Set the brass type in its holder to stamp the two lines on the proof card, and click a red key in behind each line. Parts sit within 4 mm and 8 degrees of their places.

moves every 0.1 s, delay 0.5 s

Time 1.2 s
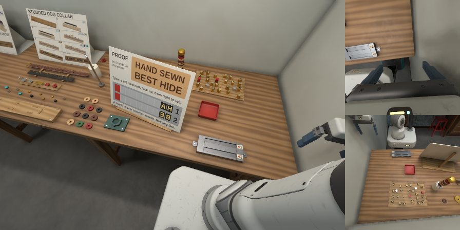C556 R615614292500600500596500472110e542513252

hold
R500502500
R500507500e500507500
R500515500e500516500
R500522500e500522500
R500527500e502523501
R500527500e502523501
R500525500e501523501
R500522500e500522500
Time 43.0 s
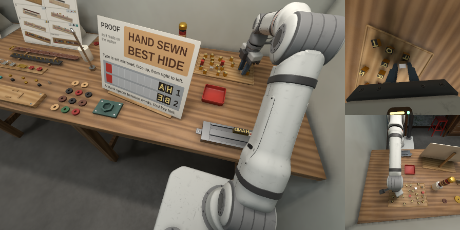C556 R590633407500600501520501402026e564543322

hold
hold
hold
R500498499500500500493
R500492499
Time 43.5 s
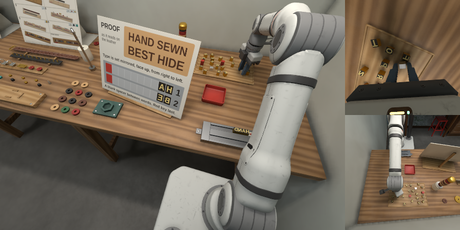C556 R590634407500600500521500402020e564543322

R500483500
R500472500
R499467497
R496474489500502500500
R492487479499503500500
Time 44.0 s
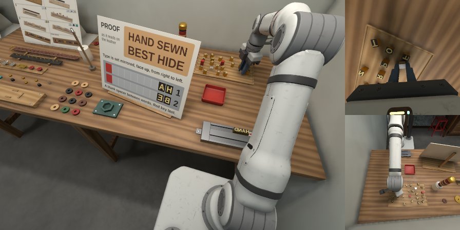C556 R589633406500600500521500402017e564543322

R485496463499505500500
R479498449500507500500
R474498438500509500500
R473499435500510500500
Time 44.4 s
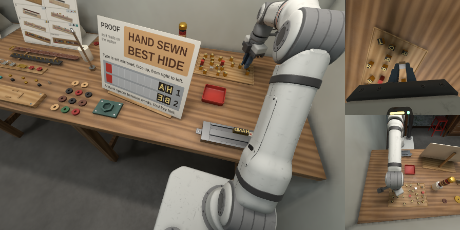C556 R589622406500600501521501402017e564540319

R473500434499510500500
R473500433499509500500
R472500433499509500500
R472500433499510501500
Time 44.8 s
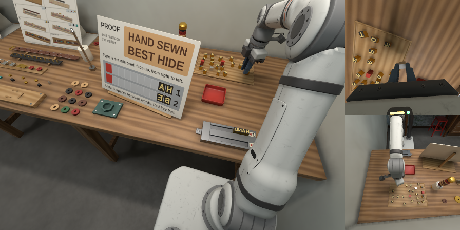C556 R583620389500600501513501401017e560530308

R472500433499510501500
R473500433499509501500
R474499437499509500500
R477500443499508500500
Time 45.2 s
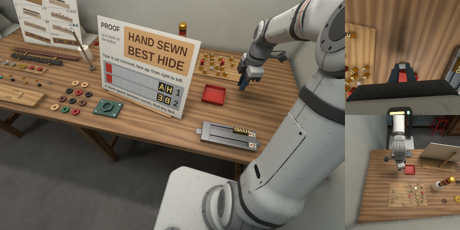C556 R572621363501600501499501400017e552518285

R483502458499506500500
R489505473500504501500
R495510488
R498514496
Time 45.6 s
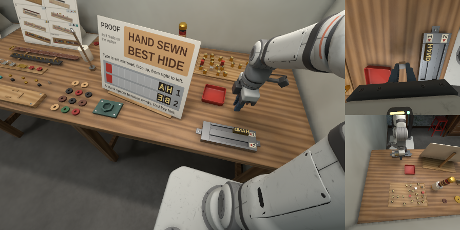C556 R561621335500600500486500401017e546513260

R500513500499500500500
R500509500
hold
hold
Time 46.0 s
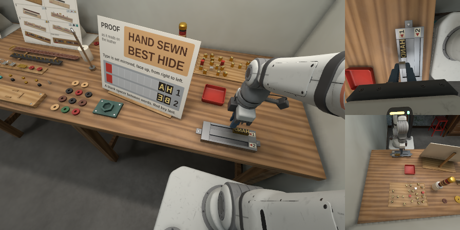C556 R554622320500600501478501402017e543513242

hold
R500502501
R501505500
R501507500
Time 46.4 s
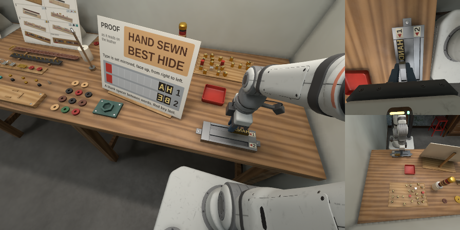C556 R554627319500600500478500402017e543513245

R501506500
R501506500
R502506499
R503505499
R504502500
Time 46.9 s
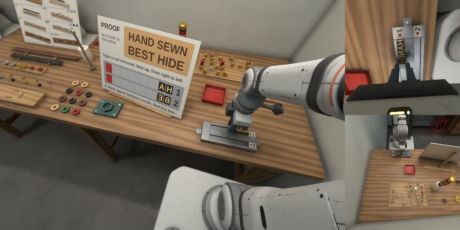C556 R554628319500600500478500402017e543513246

hold
R501500500
hold
hold
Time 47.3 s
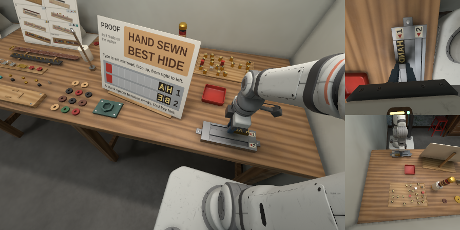C556 R554630319500600500478500402017e543513248

R500500500500500500500
hold
hold
hold
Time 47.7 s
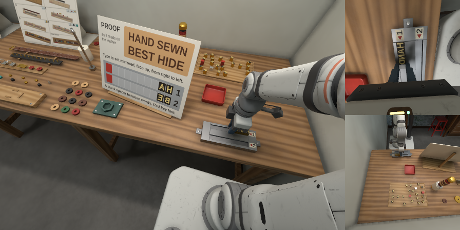C556 R555631319500600500478500402017e544513248

R500500500500500500510
R500500500500500500509
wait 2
R501498500
R501494500
R501488500500500499500
R500483502
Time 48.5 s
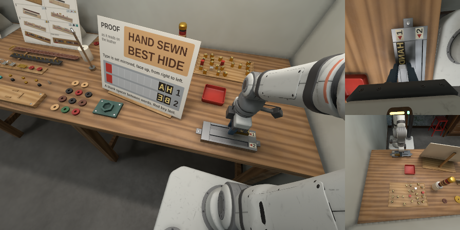C556 R555631319500600500478500402027e543513248

R500482507500498499500
R500488518500496499500
R500494531500493499500
R501498547499491498500
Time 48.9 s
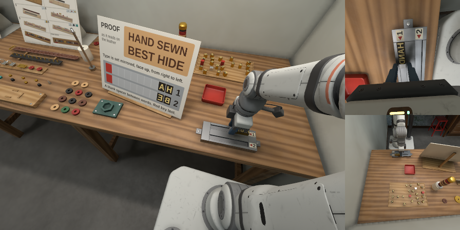C556 R556629319500600500478500402026e543513248

R501499559500488497500
R500501568500486497500
R500500572500485497500
R501500574501485496500
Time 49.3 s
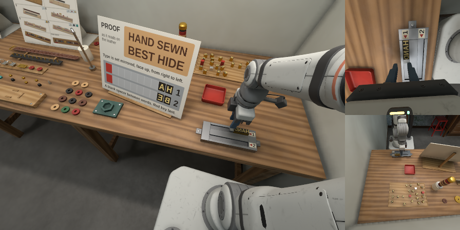C556 R556624324501600500481500402026e543513246

R501500575501484496500
R501499574501484496500
R501499575502485497500
R501499574502485497500
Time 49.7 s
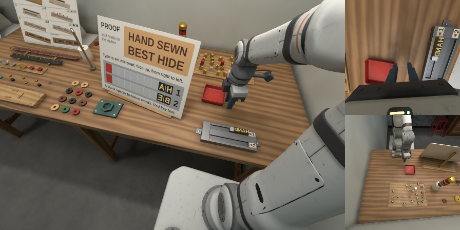C556 R556623348505600499499499400026e546514267

R500499574502484497500
R500500575502484496500
R501500575503485496500
R501499574503485497500
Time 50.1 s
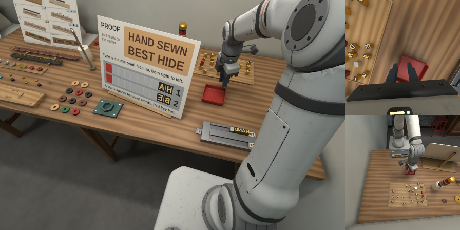C556 R556623378510599501521499402026e546521292

R500500569503485497500
R500502560502487497500
R500504548502490498500
R501507532502494499500
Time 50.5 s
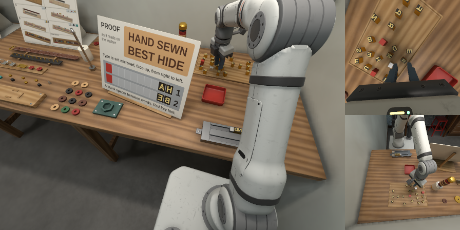C556 R556623409514599505541499409026e546533314

R501509518502496499500
R500507508
R500504503
hold
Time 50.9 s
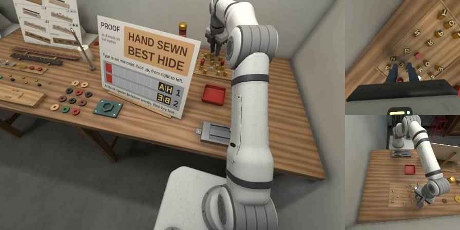C556 R556624435516598510558499418026e545554334

hold
hold
R501502500
R502504501
